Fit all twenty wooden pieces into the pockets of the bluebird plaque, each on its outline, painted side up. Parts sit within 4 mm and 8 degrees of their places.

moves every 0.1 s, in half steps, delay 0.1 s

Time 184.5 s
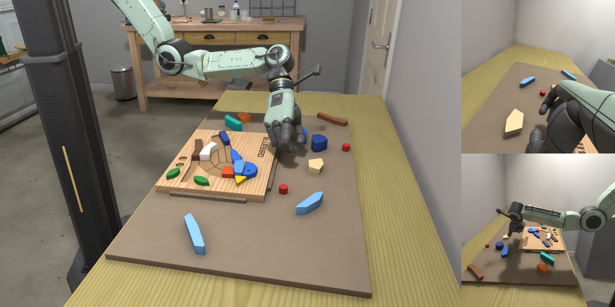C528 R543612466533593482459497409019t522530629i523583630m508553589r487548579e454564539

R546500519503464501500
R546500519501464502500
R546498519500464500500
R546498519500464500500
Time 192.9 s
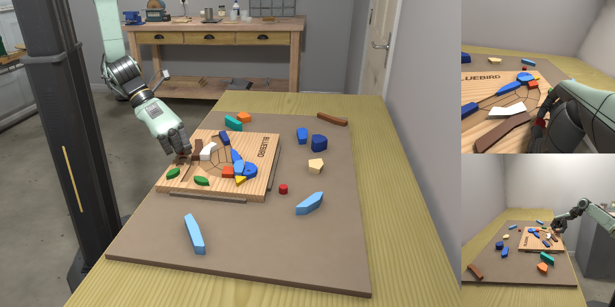C528 R464613468528595513551497414007t522537628i524572631m508554576r487551568e399583562

R501510502
R500510500
R500508500
R500508500
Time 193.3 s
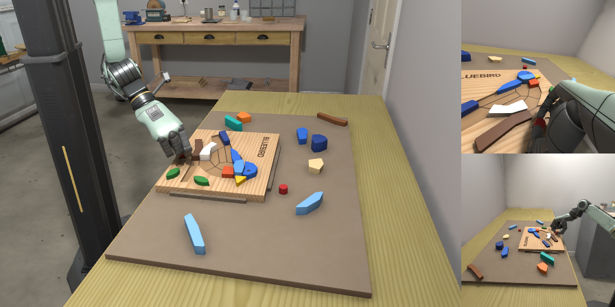C528 R464615468528595513551497414007t522537628i524572631m508554576r487551568e399583563

R500510500
R500510500
R500508500
R500506500
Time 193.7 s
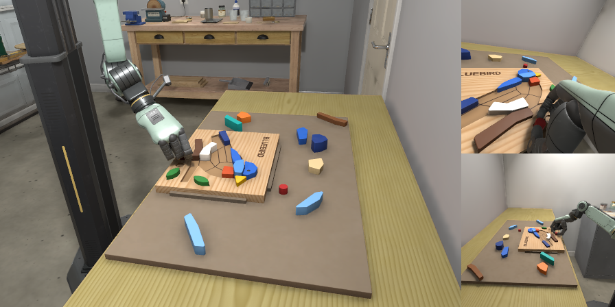C528 R464617468528595513551497414007t522537628i524572631m508554576r487551567e399583563

R500504500
hold
hold
R500504500t501504499i501495498r500501500
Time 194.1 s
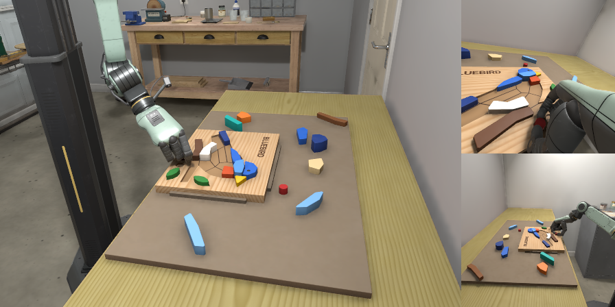C528 R464618468528595513551497414007t522537628i524572631m508554576r487551567e399583563

Rt500501499i500498499
R500502500t500499500i500501500r500499500
Rr500499500
R500502500t500498500i500501500
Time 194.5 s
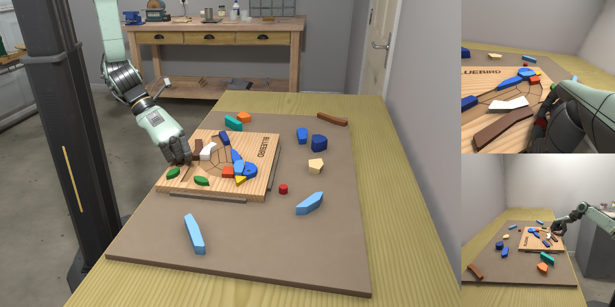C528 R464618468528595513551497414008t522536628i524573631m508554576r487550568e399583563

Ri500501500
hold
R500498500t499494502i499505500
R500492500t500491501i499508500m500499506r500499505
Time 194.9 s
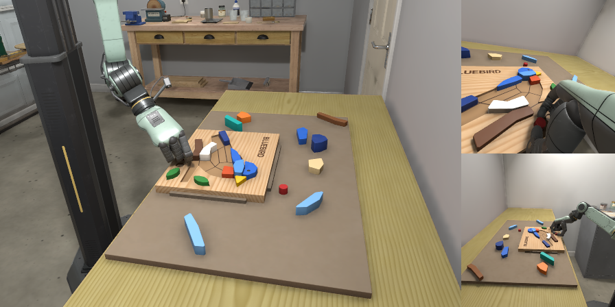C528 R464618468528595513551497414011t522534628i524575631m508554576r487550567e399583563

R500480500t499491501m500498509r500498507
R504472499t500497500m500499510r500497508
R514472491499502503500t500502500m500500507r500499507
R529480484499504504500t500504500m500500505r500500505
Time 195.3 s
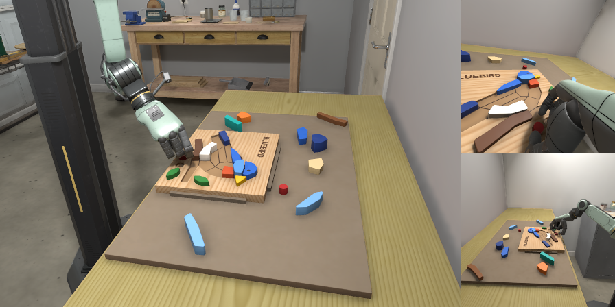C528 R465613468527595513550497414020t522528629i523582631m508552586r487547576e400583561

R546488473497508505500
R562496463496510508500r500501502
R574500457494512508500
R580500453495512510500
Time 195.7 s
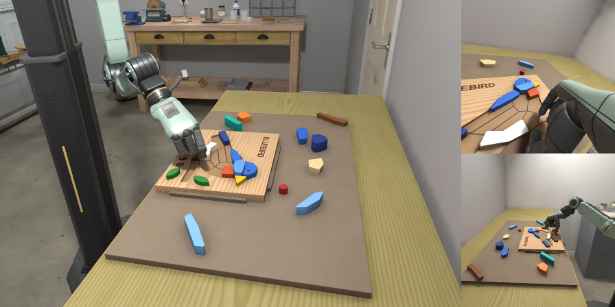C528 R478612460523597508544497410017t522530629i523582631m508552589r487549580e405582551

R581498453495512510500
R583498452493512511500
R584498454493512511500
R583498452495514510500
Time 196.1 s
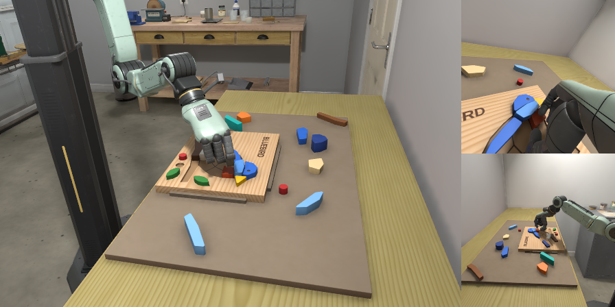C528 R496612449515599503536497407017t522530629i523582631m508552589r487549580e419578538

R581500453495514510500
R581500453493512511500
R578498454495512510500
R573498458497512509500
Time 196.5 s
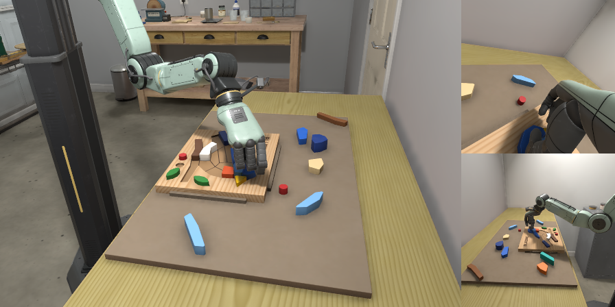C528 R514612439507600499527497404017t522530629i523582631m508552589r487549580e436569526

R560502464496510508500
R547506470496506506500
R533512479497504503500
R521516487499504503500
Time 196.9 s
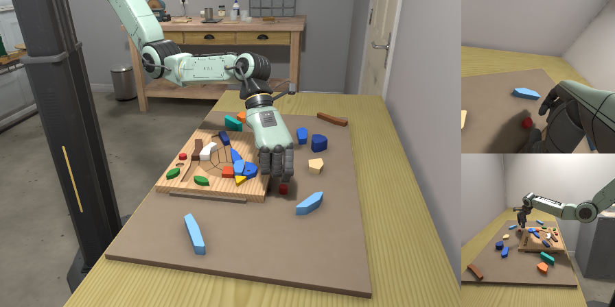C528 R525613432502600497521497402017t522530629i523582631m508552589r487549580e448559519

R511518494
R503518497
R500512500
hold
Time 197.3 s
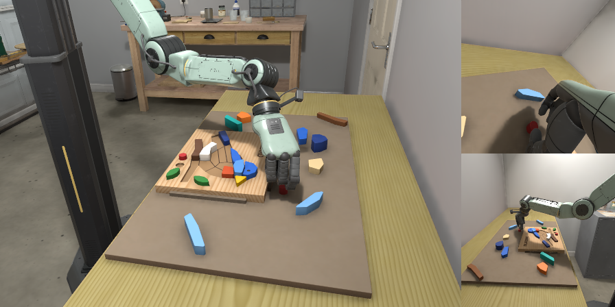C528 R527617431501600497520497402017t522530629i523582631m508552589r487549580e450558518

R500500500
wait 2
R500506500
R500514500
R500520500
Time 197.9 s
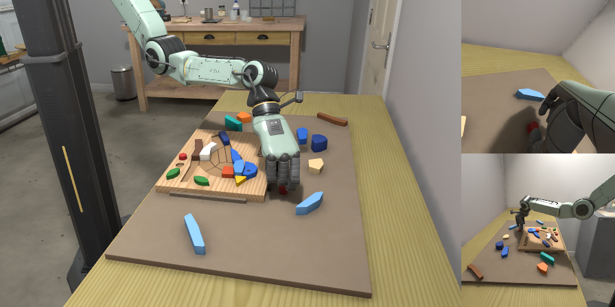C528 R527618431501600497520497402017t522530629i523582631m508552589r487549580e451557518

R501520502498502501500
R501516502
R500512500500500500500
hold
